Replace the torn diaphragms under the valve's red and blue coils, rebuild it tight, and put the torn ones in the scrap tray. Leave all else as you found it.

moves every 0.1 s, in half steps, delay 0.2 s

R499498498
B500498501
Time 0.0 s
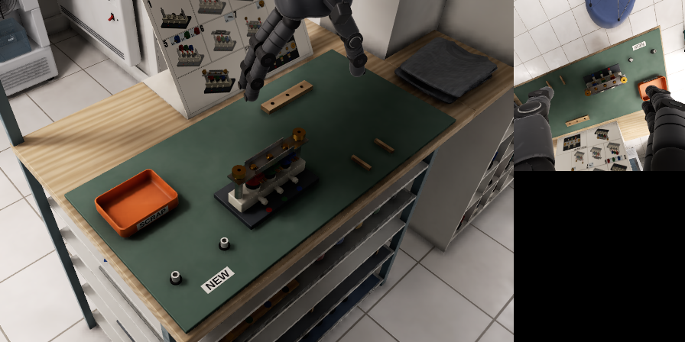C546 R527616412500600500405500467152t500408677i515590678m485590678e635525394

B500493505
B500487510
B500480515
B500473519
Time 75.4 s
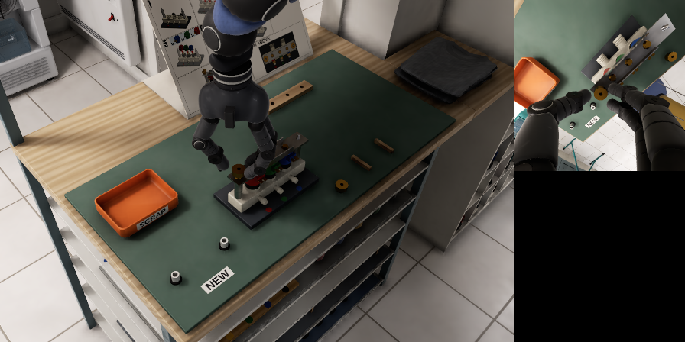C546 R502661407504600499598496481027t500475676i515524678m485524678e595529443

R503498500501602499500e507538534
R503498497500602500500
R503496497500600500500
R503500497500600500500e506538527
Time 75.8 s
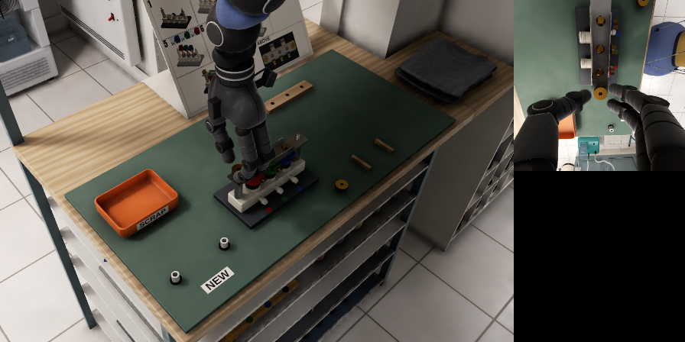C546 R503661408503600497565495424027t500475676i515524678m485524678e597538451

R501498499500598500500
R503498497500598500500
R503498497501600499500e502532520
R504500496501600499500
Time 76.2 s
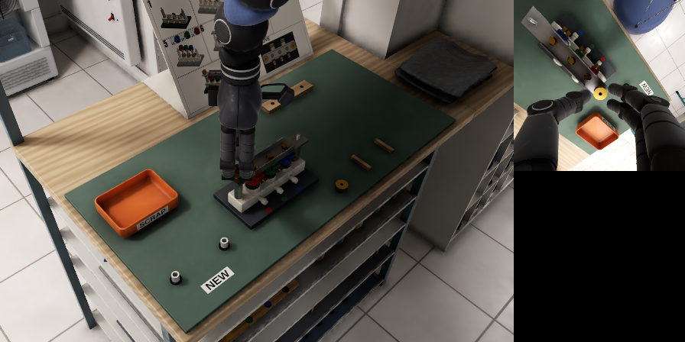C546 R503661408499600495489495401027t500475676i515524678m485524678e600545457

R502498493500600500500e500528514
R503498494500598500500
R502498496500598500500
R500498494500598500500e494524505
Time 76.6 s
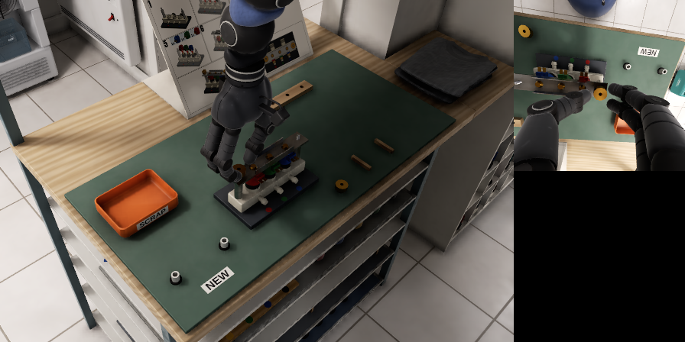C546 R504661408497600497426496433027t500475676i515524678m485524678e600551461

R500498494500594500500e495492491
R499496493500588500500e495446472
R500500494501568501500t500504500i500496500m500495500e497440467
R502508496501538501500
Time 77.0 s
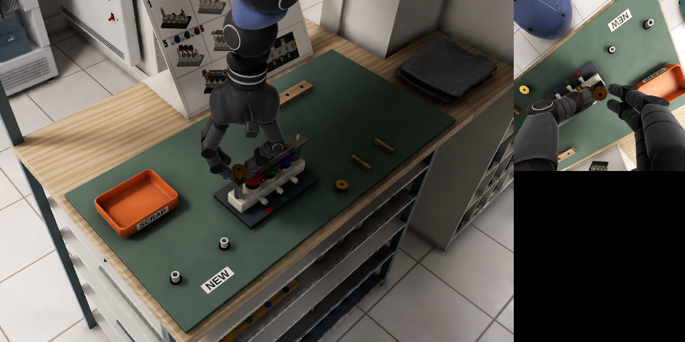C546 R504661407496600499401495490027t500475676i515524678m485524678e600554462

R501514499500514500500i500496500
Rt500504500i500496500m500495500
R500502497i500496500m500495500
Rt500499500i500496500m500495500
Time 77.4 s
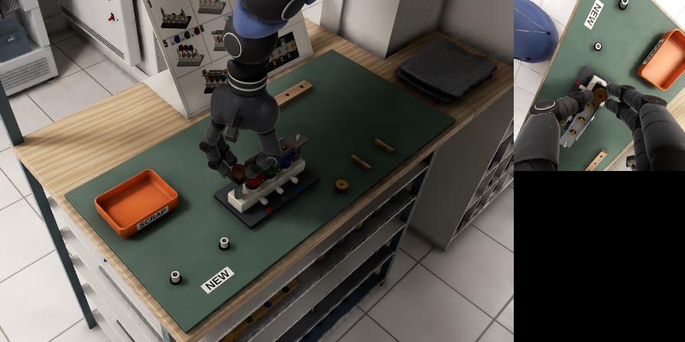C546 R504663407496600502405495531020t500478676i515521678m485520678e599547458

Rt500498500i500501500m500495500
R500498497t500506498i500496499m500495498
Rt500515495i500491496m500490495
R500500497500486500500t500520492i500486494m500486493
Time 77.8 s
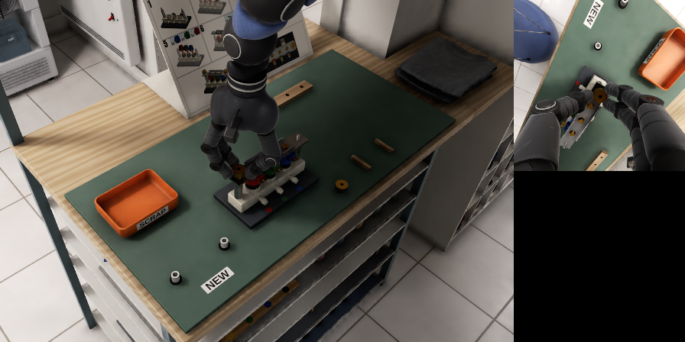C546 R504663407496600502405495531017t500478676i515518678m485517679e599547458

R500500497500458500500t500513495i500492497m500490496e501494499
R499498499500432500500
R499498499500412500500t500514494i500491497m500489496e503480492
R499498499500404500500t500516493i500490496m500487495
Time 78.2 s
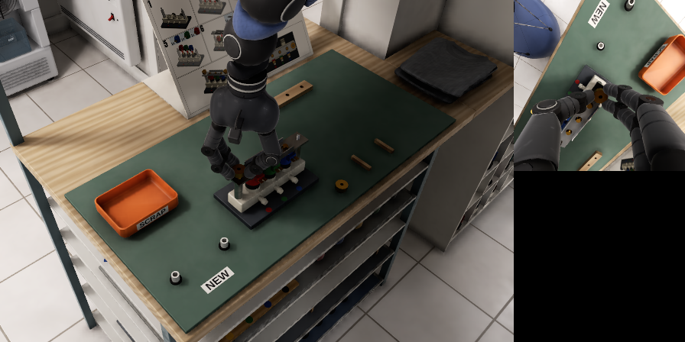C546 R504663407496600501402496518012t500481676i515516677m485515677e599546458

R499498499500400500500t500517493i500489496e502476487
R499498499500398500500
R499498499500398500500e498472480
R497498497500400500500
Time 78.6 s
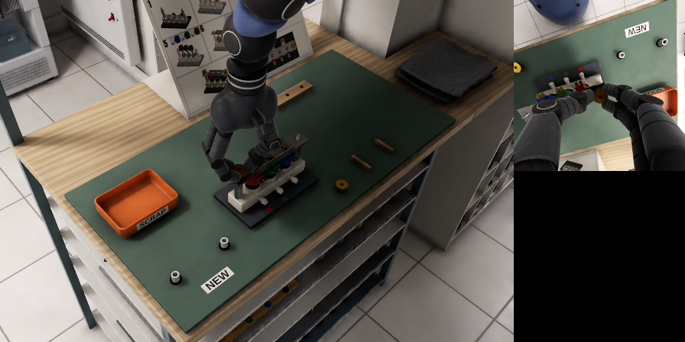C546 R504663408496600498412496452012t500481676i515515676m485515677e600541456

R497498497500398500500e492472474
R497498497500398500500
R497498497500398500500e487468466
R497498497500398500500
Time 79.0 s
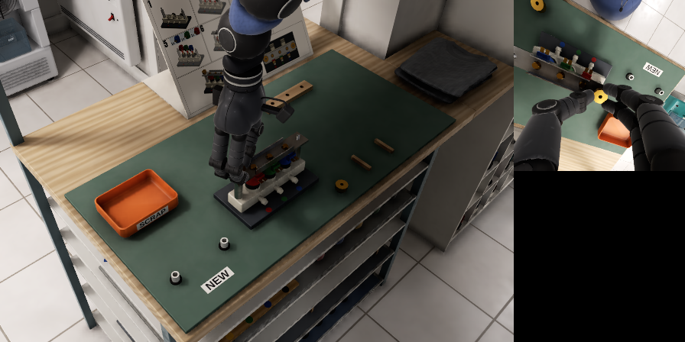C546 R503663408499600496468496405011t500481676i515515677m485515677e599534451

R496498496500398500500e483468458
R496498496500400500500
R497498494500396500500e483466453
R497498494500396500500
